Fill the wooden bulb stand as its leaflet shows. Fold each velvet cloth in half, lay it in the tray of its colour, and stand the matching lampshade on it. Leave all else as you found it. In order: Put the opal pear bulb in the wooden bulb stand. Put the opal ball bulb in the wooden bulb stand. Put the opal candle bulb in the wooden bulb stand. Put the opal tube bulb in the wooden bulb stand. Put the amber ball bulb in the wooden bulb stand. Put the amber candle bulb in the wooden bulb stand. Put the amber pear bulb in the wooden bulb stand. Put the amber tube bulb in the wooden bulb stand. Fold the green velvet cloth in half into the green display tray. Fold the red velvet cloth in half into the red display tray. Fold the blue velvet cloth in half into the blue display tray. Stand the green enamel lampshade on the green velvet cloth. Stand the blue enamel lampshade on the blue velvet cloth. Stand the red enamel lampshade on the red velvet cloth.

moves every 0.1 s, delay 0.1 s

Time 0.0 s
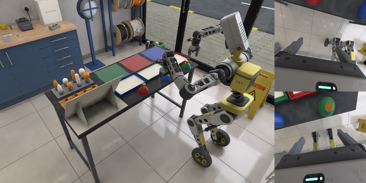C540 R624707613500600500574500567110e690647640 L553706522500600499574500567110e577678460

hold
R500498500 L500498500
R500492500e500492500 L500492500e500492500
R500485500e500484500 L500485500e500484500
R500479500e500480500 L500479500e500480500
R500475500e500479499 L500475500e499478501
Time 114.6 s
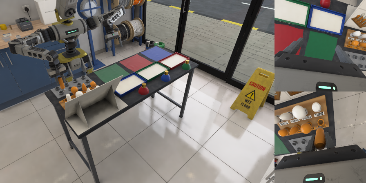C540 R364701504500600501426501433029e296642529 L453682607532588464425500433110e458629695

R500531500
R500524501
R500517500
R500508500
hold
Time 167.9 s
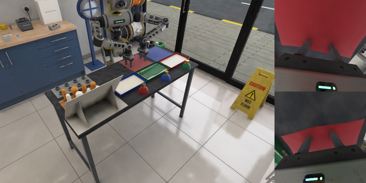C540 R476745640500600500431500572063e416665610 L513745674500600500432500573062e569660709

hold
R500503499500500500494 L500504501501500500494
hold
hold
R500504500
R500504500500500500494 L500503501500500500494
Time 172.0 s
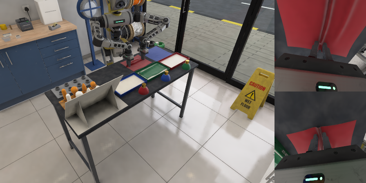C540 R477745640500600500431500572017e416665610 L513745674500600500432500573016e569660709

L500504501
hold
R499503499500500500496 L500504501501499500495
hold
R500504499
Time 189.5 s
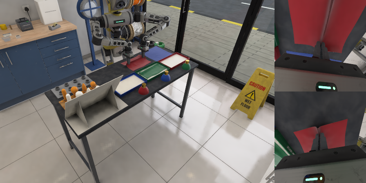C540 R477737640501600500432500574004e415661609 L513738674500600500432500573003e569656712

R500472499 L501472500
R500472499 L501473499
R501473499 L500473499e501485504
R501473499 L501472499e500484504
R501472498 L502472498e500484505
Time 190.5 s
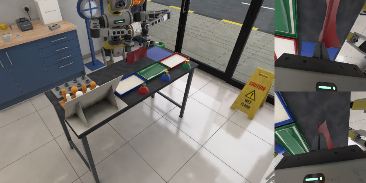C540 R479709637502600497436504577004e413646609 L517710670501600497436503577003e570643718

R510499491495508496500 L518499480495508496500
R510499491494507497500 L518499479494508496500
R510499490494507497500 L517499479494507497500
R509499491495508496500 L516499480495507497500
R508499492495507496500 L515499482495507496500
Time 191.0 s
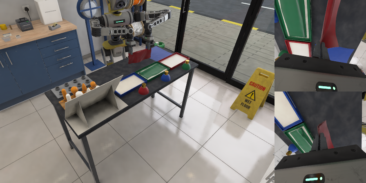C540 R485708632508599485449516584004e416644609 L527709658507599486448516584003e571643719

R507499493496505497500 L513499485495506497500
R506499495497504498500 L510499489497504498500
R504500496498503499500 L507499493498503498500
L503500496e500497500
Le500497500
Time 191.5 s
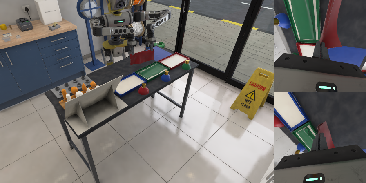C540 R489708629511597478458524588004e418643610 L533708651510597479458524588003e571644720

hold
hold
hold
hold
hold
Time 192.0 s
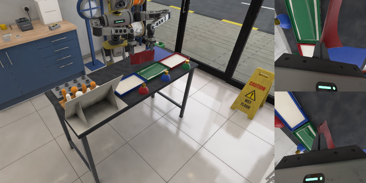C540 R489708629511597478458524588004e418643610 L534708650510597478458524588003e571643720

hold
hold
hold
hold
hold
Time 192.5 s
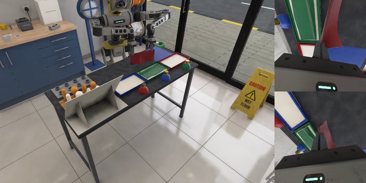C540 R489708629511597478458524588004e418643610 L534708650510597478458524588003e571643720

hold
hold
hold
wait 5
B500500503
B500500513
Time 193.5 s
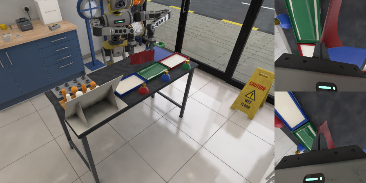C540 R489708629511597478458524588004e418643610 L534708650510597478458524588003e571643720

B500500526
L501500501 B500500539
B500500550
R501500500 L501500501 B500500559
B500500566
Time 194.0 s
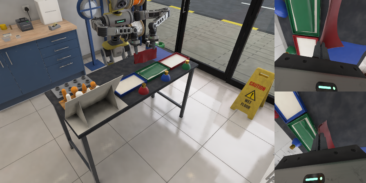C540 R498708635513597480448524582004e431643608 L541708662513597480448524582003e570643735

B500500571
B500500573
B500500572
B500500568
B500500562
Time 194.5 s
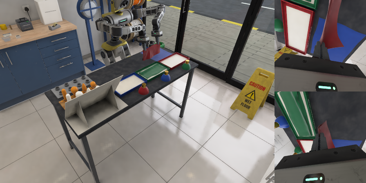C540 R519708653518597484428524565004e461644609 L552708690518597484428524565003e560643769

B500500553
B500500543
B500500531
B500500518
R499500499 L500500499
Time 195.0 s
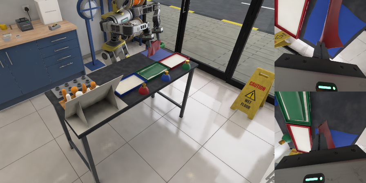C540 R530708669521597487417524550004e481643615 L555708712521597487417524550003e548643790

hold
hold
hold
hold
L500500500
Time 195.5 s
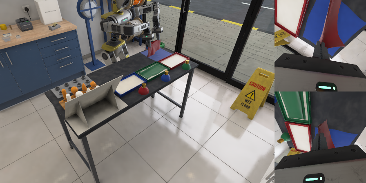C540 R530708669521597488417524550004e482643615 L555708713521597488417524550003e548643791

hold
hold
hold
hold
hold
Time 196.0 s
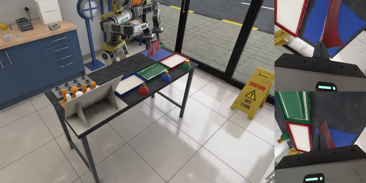C540 R530708669521597488417524550004e482643615 L555708713521597488417524550003e548643791

hold
hold
hold
hold
hold
hold
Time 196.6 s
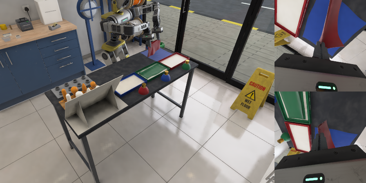C540 R530708669521597488417524550004e482643615 L555708713521597488417524550003e548643791

hold
R505500497498501498500 L506500496499501498500
R511500493497502496500 L513501492497502496500
R516501490496502495500 L519501488496502495500
R520501489495502494500 L524501485495502494500
R521501488494503493500 L526501484494503493500
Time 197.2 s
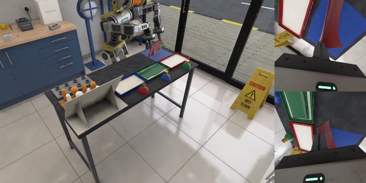C540 R534708667526595483419531550004e482643616 L560708709525595484419530550003e548644790

R521501487494503493500 L526501484494503493500
R521501488494503493500 L525500484494503493500
R521501488494503493500 L525500484494503493500
R521501488494503493500 L525500485494503493500e502502496
R521500487495503493500 L525500484494503493500e502500495
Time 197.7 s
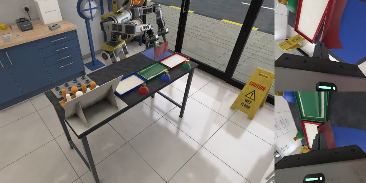C540 R546709660537589471427546550004e485643619 L575709701536589472427546551003e550646787

R520501487495503493500 L525500484494503492500
R520500488494503493500 L525501484494503492500
R521500489494503493500 L525500484494503493500
R521501488494503493500 L525500485494503493500
R520500487494503493500 L525500484494503493500
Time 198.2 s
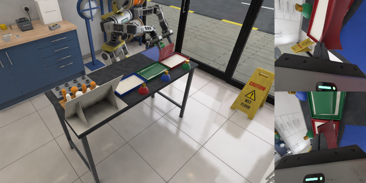C540 R558709653546579460437561549004e488645623 L589709692545580460437561549003e551649783

R520500488494503493500 L525500484494503493500
R520500488494503493500 L525500485494503493500
R520500488494503493500 L524500485494503493500
R520500488495503492500 L524499484494503492500
R520500488495503492500 L525500484494503492500
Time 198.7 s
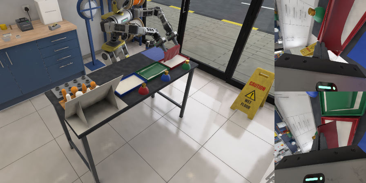C540 R569709646553568448449574544004e491648628 L603710683552568449449573545003e553653778

R520500488494503493500 L525500485494503493500e503507485
R520500489494502494500 L524500486495503493500e502507486
R517500490495502494500 L521500487495502494500e502508485
R514500491496502494500 L518500489495502495500
R511500493497502496500 L513499492497501496500
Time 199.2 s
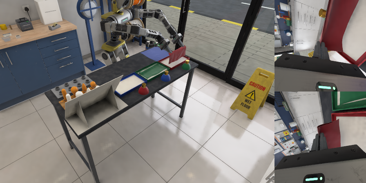C540 R580709640558555439462584539004e494652635 L616710674557555439462584539003e554657770

R508500495498501497500 L509500495498501497500
L505500497
R500500500499500500500
hold
R500500500
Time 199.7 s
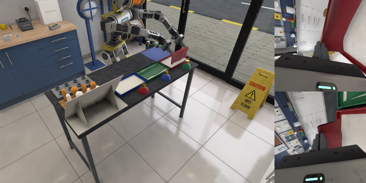C540 R584709638559550436466587536004e495654637 L620710672558550436466587537003e554659767

hold
hold
hold
hold
hold
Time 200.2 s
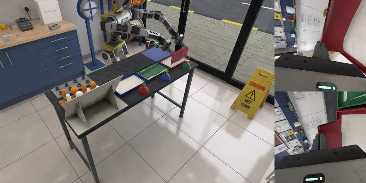C540 R584709638559550436466587536004e495654638 L620710672559550436466587537003e554659767

hold
hold
hold
hold
hold
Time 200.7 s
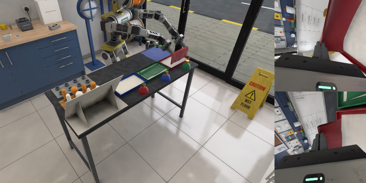C540 R584709638559550436466587536004e495654638 L620710672559550436466587537003e554659767

hold
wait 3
R501500499498501498500 L502500498498501498500
R502500498497502497500 L504500496496501497500
R502501498495502496500 L505501495494502496500
R502501497493503495500 L506500494493503494500
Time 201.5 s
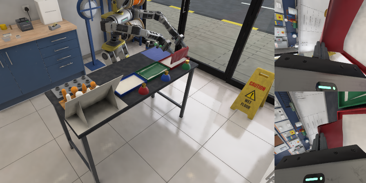C540 R584710638559547434469588535004e496655639 L621710671559547434468588535003e554662767

R503500497492503494500 L507500493493503494500
R503500497493503494500 L507500493492503494500
R503501497493503494500 L506500493492503494500
R503501497493503494500 L506501494493503494500
R502501497492503494500 L506500494493503494500
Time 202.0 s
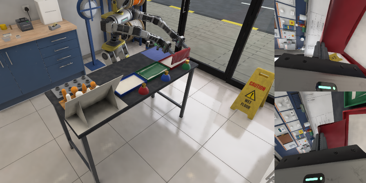C540 R586710636560531426480595524004e497660645 L625710667559530425480595523003e552674765

R502501497492504494500 L506501493492502494500
R503503497493503494500 L507502494492502494500
R502505497494503495500 L506505495494502495500
R501507498496502497500 L504508497496501497500
R501509499 L502510499
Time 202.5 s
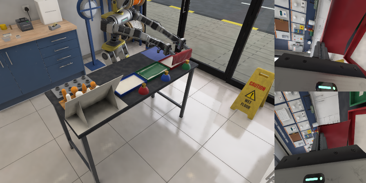C540 R588711634557514419492599511004e497669655 L628711663557514419492599511003e547686758

R500509499 L501508499
R500507500 L501507499
R500504500 L501504500500500499500
L500501501
hold
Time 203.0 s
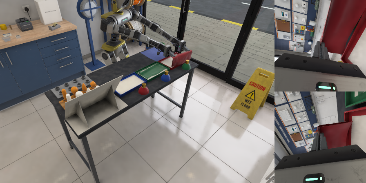C540 R588715634557512419493599510004e496674659 L629715663557512419493599510003e545689754

hold
hold
hold
hold
hold
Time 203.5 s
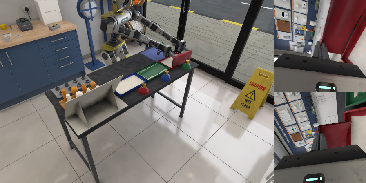C540 R588715634557512419493599510004e496674659 L629715663557512419493599510003e545689754

hold
hold
hold
R499503501 L499503501
R497506502500499500500 L497505503500499500500
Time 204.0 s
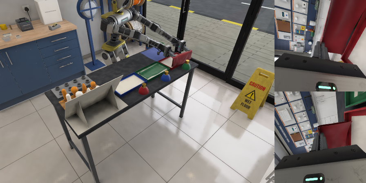C540 R588715634557512419493599510004e496674659 L629715663557512419493599509003e545689754

R495507504 L495507506501498501500
R494507505500498500500 L493508508
R493507507501498501500 L492507510501498501500
R493505507502498501500 L491506510502498501500
R493505507502498502500 L491504511502498501500
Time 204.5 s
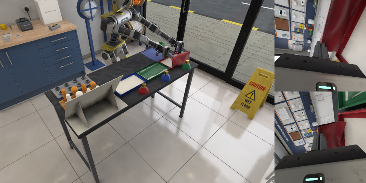C540 R585719637560513421492599511004e496674656 L625719667560514421491599511003e543693759

R493504507502498502500 L491504510501498501500
R493505508503498502500 L491505511502498502500
R492506507504498503500 L490506510504498503500
R493507507505498504500 L491507510505497504500
R493508507506499505500 L491508510506498505500
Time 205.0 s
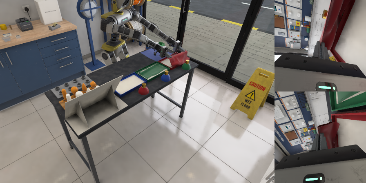C540 R581722641562521425487598516004e496670651 L619722673562521424487598516003e540696768

R493508508506499505500 L491509510506498506500
R493507508506498505500 L492508510506498505500
R493508506506498506500 L492508509506498505500
R494508506506499506500 L492508509507498506500
R494508506506499505500 L493507508507499506500
